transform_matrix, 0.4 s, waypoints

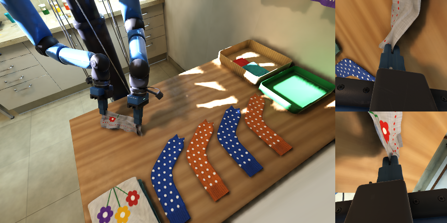R 400 -100 52, 34 -35 -87, 61 -63 49, 2. L 534 30 53, 34 -35 -87, -60 63 -49, 2. Base. Camera 977 17 601, -60 21 -77, 43 90 -8
right matrix: 0.720 0.605 0.339 0.400 0.694 -0.627 -0.355 -0.100 -0.002 0.491 -0.871 0.052; gripper: 0.002
left matrix: -0.720 -0.604 0.342 0.534 -0.694 0.626 -0.354 0.030 0.000 -0.493 -0.870 0.053; gripper: 0.002
base: 0.000 0.000 0.000

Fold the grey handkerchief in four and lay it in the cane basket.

right matrix: 0.720 0.573 0.391 0.375 0.694 -0.596 -0.404 -0.075 0.002 0.562 -0.827 0.029; gripper: 0.000
left matrix: -0.720 -0.573 0.392 0.510 -0.694 0.596 -0.403 0.056 -0.002 -0.562 -0.827 0.029; gripper: 0.000
